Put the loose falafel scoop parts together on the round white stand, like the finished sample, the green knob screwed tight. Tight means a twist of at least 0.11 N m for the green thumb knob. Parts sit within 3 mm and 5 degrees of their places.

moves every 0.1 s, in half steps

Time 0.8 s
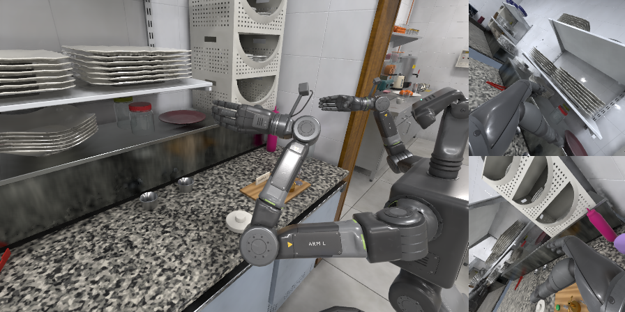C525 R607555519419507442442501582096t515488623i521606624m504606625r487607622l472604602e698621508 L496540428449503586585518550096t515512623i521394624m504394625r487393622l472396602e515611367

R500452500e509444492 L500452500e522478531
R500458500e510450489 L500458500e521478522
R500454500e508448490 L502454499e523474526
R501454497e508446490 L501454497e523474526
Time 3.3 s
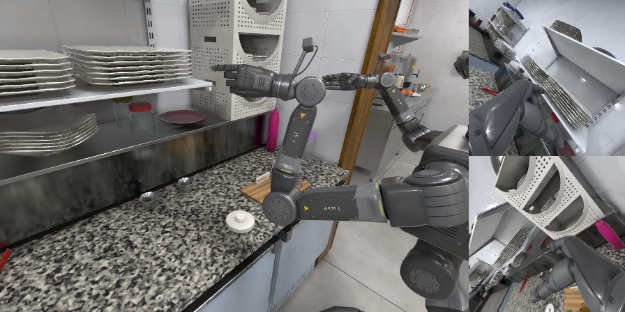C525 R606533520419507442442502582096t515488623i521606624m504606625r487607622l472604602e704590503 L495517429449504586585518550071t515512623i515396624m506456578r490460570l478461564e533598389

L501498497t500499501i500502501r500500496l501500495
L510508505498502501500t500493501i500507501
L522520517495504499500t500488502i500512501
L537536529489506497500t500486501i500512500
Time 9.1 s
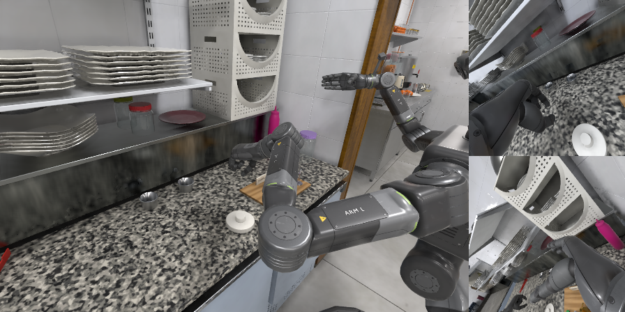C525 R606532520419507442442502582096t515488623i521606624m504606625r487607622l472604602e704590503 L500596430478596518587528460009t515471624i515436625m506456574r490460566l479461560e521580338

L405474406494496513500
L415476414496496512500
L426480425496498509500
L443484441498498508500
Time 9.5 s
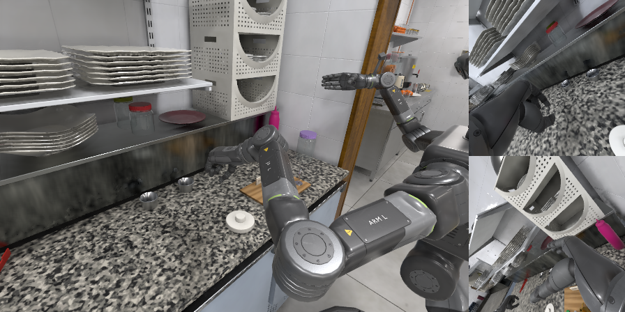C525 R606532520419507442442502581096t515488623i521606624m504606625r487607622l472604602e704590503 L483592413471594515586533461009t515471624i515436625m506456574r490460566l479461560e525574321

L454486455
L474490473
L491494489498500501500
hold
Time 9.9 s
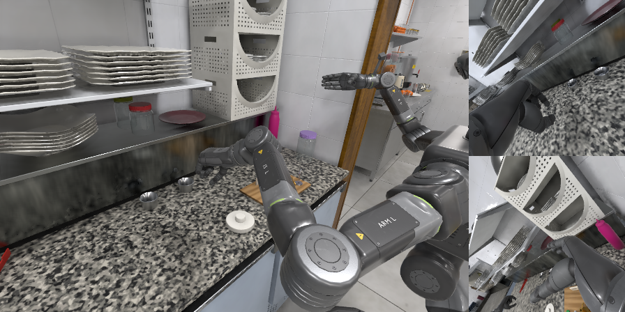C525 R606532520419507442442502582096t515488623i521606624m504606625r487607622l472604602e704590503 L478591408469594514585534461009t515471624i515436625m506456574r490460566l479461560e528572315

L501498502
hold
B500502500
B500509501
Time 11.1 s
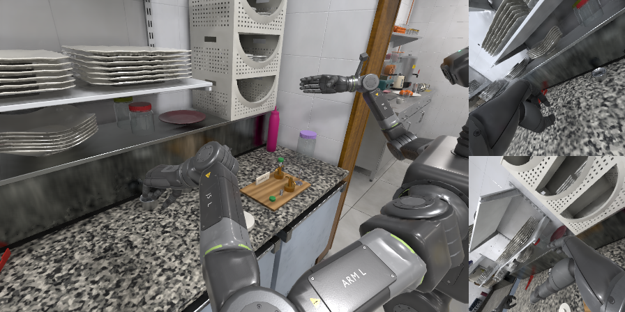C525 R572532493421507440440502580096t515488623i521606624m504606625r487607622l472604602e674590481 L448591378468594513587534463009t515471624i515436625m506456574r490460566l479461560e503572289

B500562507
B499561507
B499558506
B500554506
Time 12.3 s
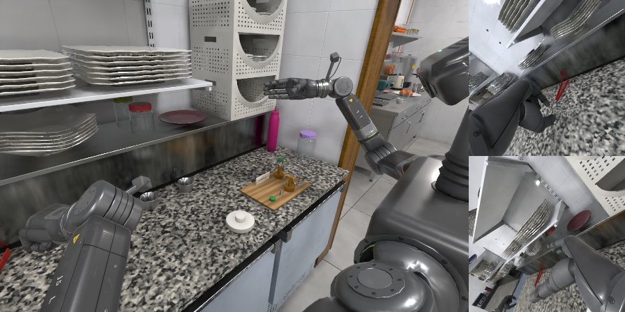C525 R535532460423507437437502578096t515488623i521606624m504606625r487607622l472604602e634590449 L415591341468594512588534466009t515471624i515436625m506456574r490460566l479461560e470572251

hold
hold
hold
hold
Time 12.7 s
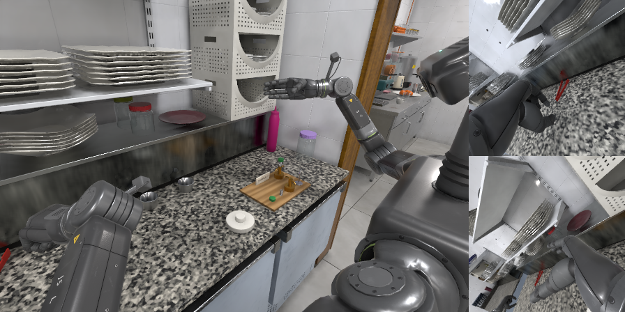C525 R534532460423507437437502577096t515488623i521606624m504606625r487607622l472604602e633590449 L414591340468594512588534466009t515471624i515436625m506456574r490460566l479461560e470572251

hold
hold
hold
Ri499500500m500491500r500498500
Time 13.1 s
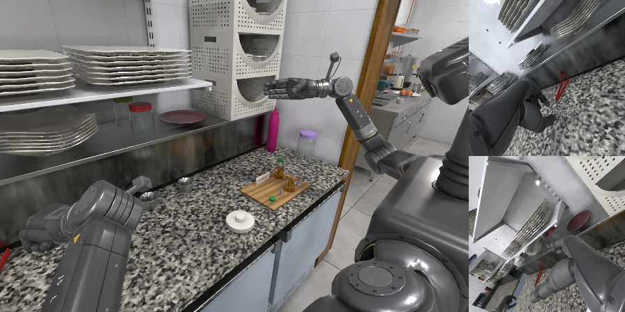C525 R534532460423507437437502577096t515488623i521606624m504606625r487607622l472604602e633590449 L415591340468594512588534466009t515471624i515436625m506456574r490460566l479461560e470572251

Ri497500500m500470494r500475500l501490505
Ri495500500m501448474r501445484l504460505
Ri495500500m502450454r502442458l507438483
Rm502472458r502464448l506450456
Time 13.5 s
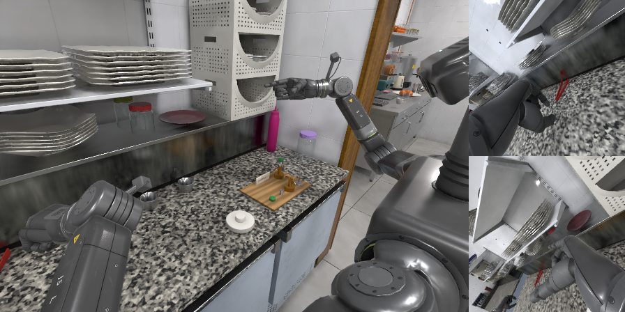C525 R534532460423507437437502578073t515488623i516605624m505547589r489544592l478548597e633590449 L415591340468594512588534466009t515471624i515436625m506456574r490460566l479461560e470572251

Rr501489463l503478457
Rr501499485l500498475
Rr501500496l500500494
Rl501500498
Rr500500499l501500498
hold
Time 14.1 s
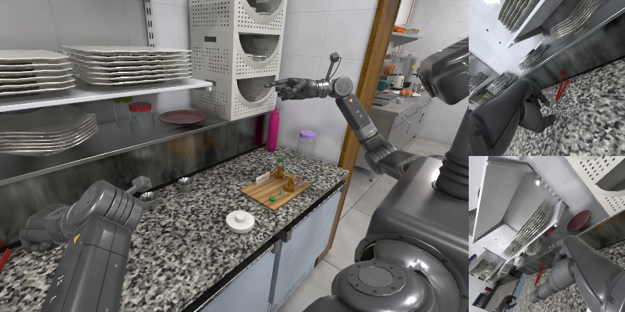C525 R534532460423507437437502578072t515488623i515605624m506544575r490540566l479538561e633590449 L415591340468594512588534466009t515471624i515436625m506456574r490460566l479461560e470572251

hold
Rl500501499
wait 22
R511512508500504496500t500505502i500489502
R523530517501510488500t500511502i500483502
R535546529500518482500t500511501i500485501
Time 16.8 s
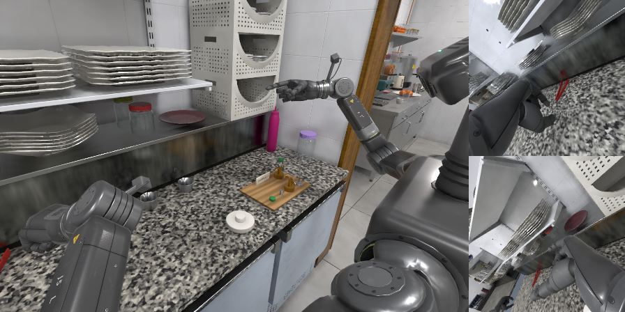C525 R536535461421510439439504579061t515493624i515595626m506544575r490540566l479539559e636589449 L414591340468594512588534466009t515471624i515436625m506456574r490460566l479461560e470572251

R544558536500522478500t500512500i500489500
R554572544500530470500t500509500i500489500
R560582550502534465500t500511500i500489500
R562586553501538459500t500511500i500489500
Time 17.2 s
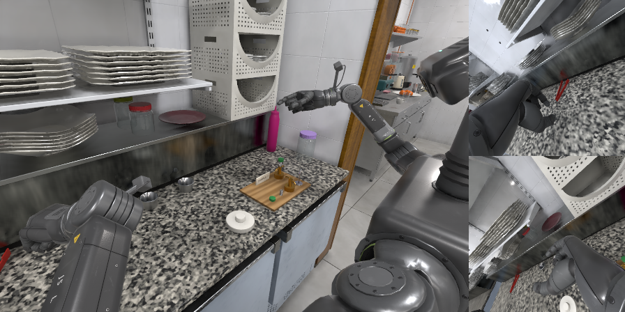C525 R545550471414526455457513589040t515507625i515579626m506544575r490540566l479539559e652586445 L415591340468594512588534466009t515471624i515436625m506456574r490460566l479461560e470572251

R562590553500542457500t500510500i500488500
R562590553501544454500t500509500i500488500
R559588553501544454500t500509500i500494500
R557586553501542454500t500510500i500496500
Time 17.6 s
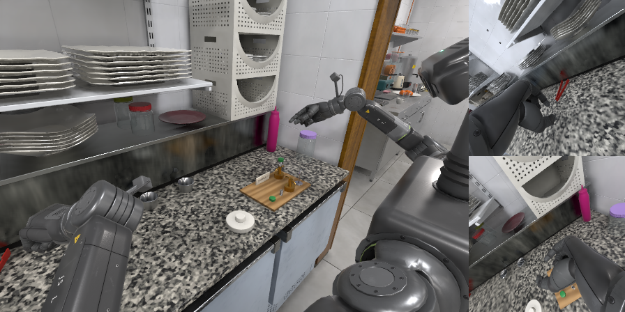C525 R558569482417552481491521597021t515519625i515566626m506544575r490540566l479539559e663578440 L415591340468594512588534466009t515471624i515436625m506456574r490460566l479461560e470572251

R555588553501542454500
R553588554501544454500t500507498i501490497m500500499r500500499
R553592554501544454500t500502500i500499500r500500501
R550596553500544457500t500503499i500498499r500500501
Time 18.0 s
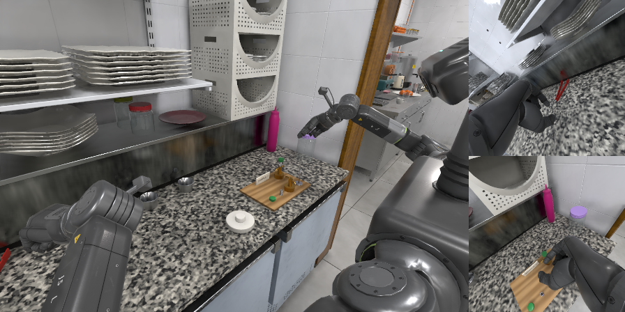C525 R570588494434575503526518595009t515528624i516560624m506544574r490540566l479539559e662579441 L415591340468594512588534466009t515471624i515436625m506456574r490460566l479461560e470572251

R547602550500542457500t500511498i501492498m500500498r500500498l500500498
R537604541501538459500t499500500i500502500m500500501r499500500l500499500
R527604531501534463500t500504499i500498499m500499500r500500499l500500499
R516592521500528470500t500496502i499507502m500500501r500500501l500500501
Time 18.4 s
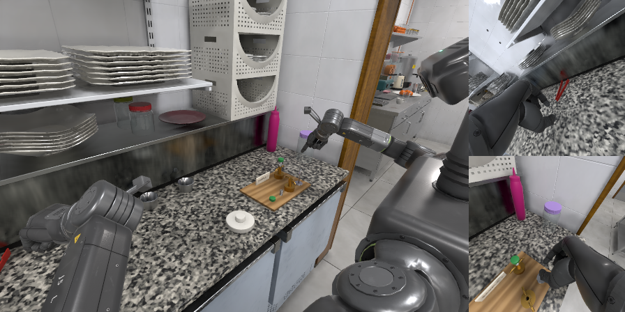C525 R579609503460590518553507584005t515532623i516559624m506544574r490540565l479539559e655585443 L415591340468594512588534466009t515471624i515436625m506456574r490460566l479461560e470572251

R508578511500522478500t500498501
R503560505500514487500t500497501
R501546502501506493500
R503524501
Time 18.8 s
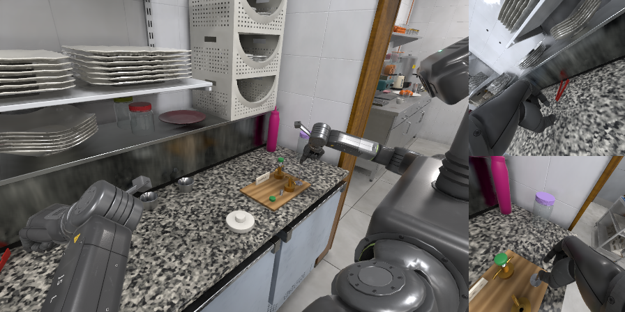C525 R580622506472593522563500578009t515530624i515563626m506544574r490540566l479539559e650591444 L415591340468594512588534466009t515471624i515436625m506456574r490460566l479461560e470572251

hold
hold
R499498498
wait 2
R500498500
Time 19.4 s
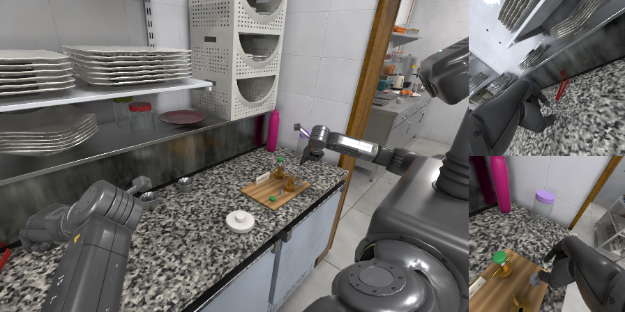C525 R581623505472594522563500578009t515530624i515563626m506544574r490540566l479539559e650591444 L415591340468594512588534466009t515471624i515436625m506456574r490460566l479461560e470572251

hold
R500496500
hold
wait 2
R499516498
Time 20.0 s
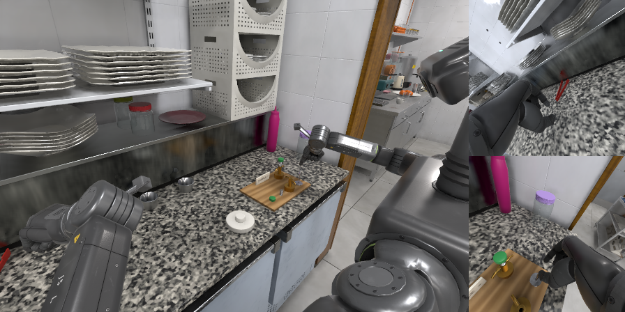C525 R580623505472593522563500578009t515530624i515563626m506544574r490540566l479539559e650591444 L415591340468594512588534466009t515471624i515436625m506456574r490460566l479461560e470572251

R498532496499500498500
R498548496
R501552497
R501548497
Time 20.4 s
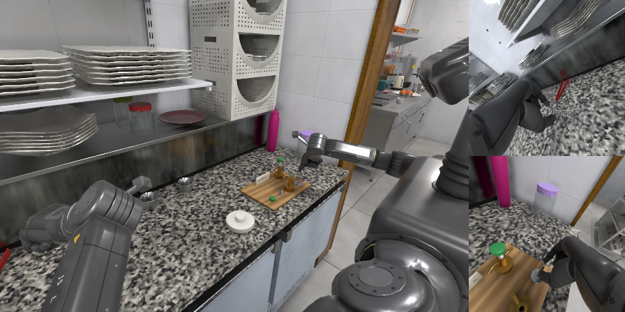C525 R580633505473594522563500578009t515530624i515563626m506544574r490540566l479539559e650593443 L415591340468594512588534466009t515471624i515436625m506456574r490460566l479461560e470572251

R502534499
R500518500
hold
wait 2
Rt500506500i500494500
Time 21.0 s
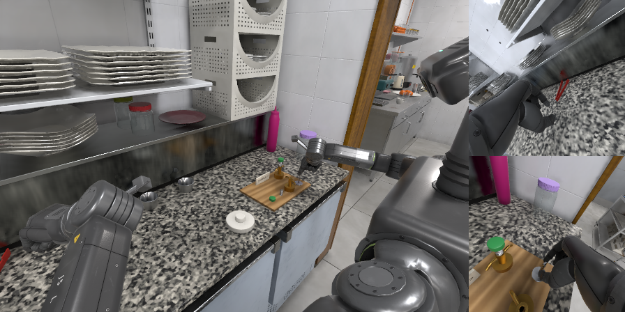C525 R580636505473594522563500578009t515530624i515563626m506544574r490540566l479539559e650595443 L415591340468594512588534466009t515471624i515436625m506456574r490460566l479461560e470572251

hold
R500498500i501494500
Rt500505500i501494500
Rt500505500i501494500
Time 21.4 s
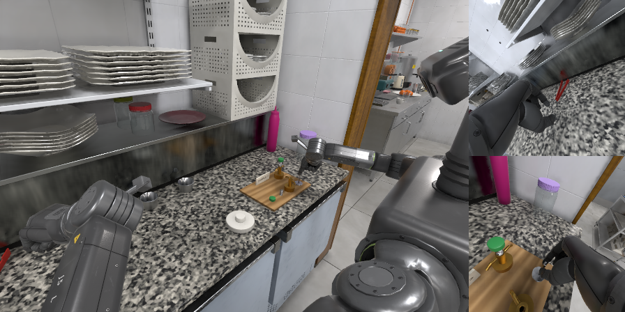C525 R580636505473594522563500578000t515536625i516557626m506544574r490540566l479539559e650595443 L415591340468594512588534466009t515471624i515436625m506456574r490460566l479461560e470572251

Rt500501500
Rt501504498i501494497m500500499r500500499l500500499
Rm500500497r500500497l500500498
Rt501506498i501496498l501500497
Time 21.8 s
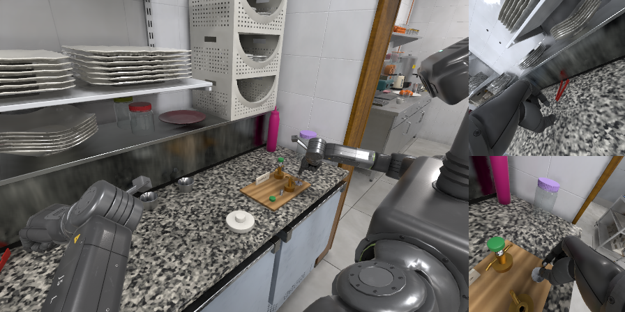C525 R580636505473594522563500578000t515535624i516555626m506544573r490540565l478539558e650595443 L415591340468594512588534466009t515471624i515436625m506456574r490460566l479461560e470572251

Rt500505499i500497499m500500497r500500497
hold
Ri500495499m500500497r500501498l500501499
R500490500
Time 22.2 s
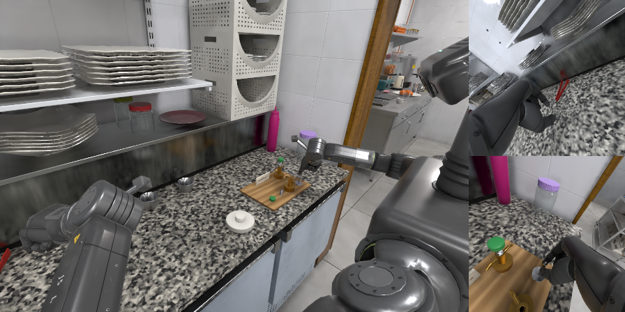C525 R580636505473594522563500578000t515536624i516556626m507544570r490540562l479540556e650595443 L415591340468594512588534466009t515471624i515436625m506456574r490460566l479461560e470572251

R500478500
R499458498500496500500
R497438495500492500500
R485426485500488500500
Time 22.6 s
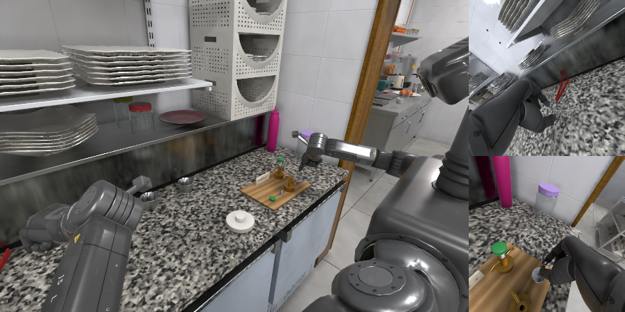C525 R580629504473594521561500580000t515536625i516555626m507544568r490541561l479540555e650592443 L415591340468594512588534466009t515471624i515436625m506456574r490460566l479461560e470572251

R467422468500484500500e490490507
R445436447500480500500
R428460432500476500500
R416482422500474500500
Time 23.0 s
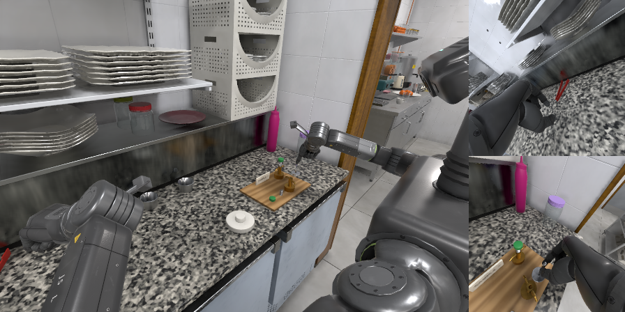C525 R570617495470594517550500587000t515536625i516555626m507544568r490541561l479540555e646591445 L415591340468594512588534466009t515471624i515436625m506456574r490460566l479461560e470572251

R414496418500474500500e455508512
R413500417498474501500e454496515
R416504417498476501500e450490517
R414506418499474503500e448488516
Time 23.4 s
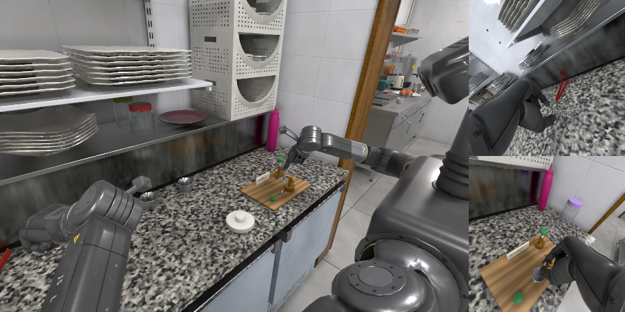C525 R553617478467594512534500594000t515536625i516555626m507544568r490541561l479540555e636592448 L415591340468594512588534466009t515471624i515436625m506456574r490460566l479461560e470572251

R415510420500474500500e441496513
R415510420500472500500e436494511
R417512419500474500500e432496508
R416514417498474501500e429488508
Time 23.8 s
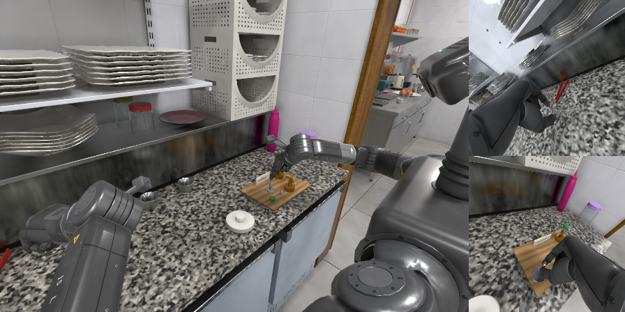C525 R535619462466594506516500599000t515536625i516555626m507544568r490541561l479540555e624591450 L414591340468594512588534466009t515471624i515436625m506456574r490460566l479461560e470572251

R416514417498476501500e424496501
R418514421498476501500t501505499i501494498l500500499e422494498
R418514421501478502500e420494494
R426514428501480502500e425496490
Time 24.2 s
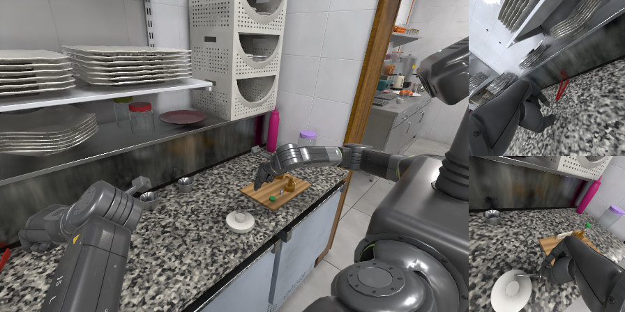C525 R518623446465594500500500600000t515539624i517551625m507544568r490541561l478540555e608589450 L414591340468594512588534466009t515471624i515436625m506456574r490460566l479461560e470572251

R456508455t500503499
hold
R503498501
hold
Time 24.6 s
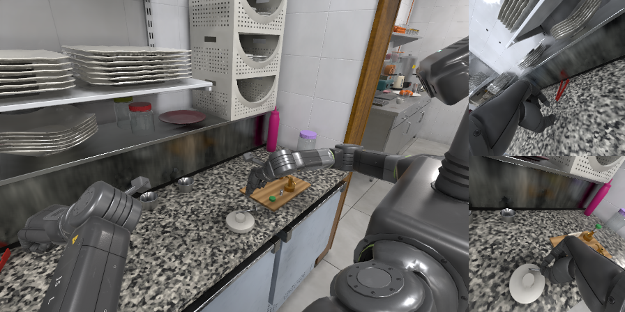C525 R512624440465594499495500600000t515540624i517551625m507544568r490541561l478540555e602589449 L414591340468594512588534466009t515471624i515436625m506456574r490460566l479461560e470572251

hold
hold
R500508504504496482500e481472503
R501520511507490462500t500501500i500499500m500500501l501500501e459444503
